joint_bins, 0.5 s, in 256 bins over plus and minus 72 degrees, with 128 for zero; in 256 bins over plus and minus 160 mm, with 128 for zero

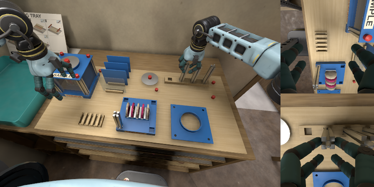R joints 91 21 -99 55 -89 77 -57, 637 -166 1007, 14 0 -99, 1 -100 0, 19, tips 19 -16 132, 19 19 131, -19 15 131, -19 -15 131. L joints 116 82 -103 123 -81 98 41, 381 327 1105, 1 0 -100, 100 -1 1, 86, tips 19 51 131, 19 -51 131, -19 -51 131, -19 51 131. Torso joints 766. Base. Head 7 54. Camera 127 10 1457, 58 7 -81, 13 -99 0

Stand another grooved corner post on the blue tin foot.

134 129 130 134 130 135 132 3 128 136 125 128 116 122 128 117 123 128 139 123 128 128 128 128 128 128 128 197 128 128 128 128 128 128 128 128 128 128 128 128 128 128 128 128 128 128
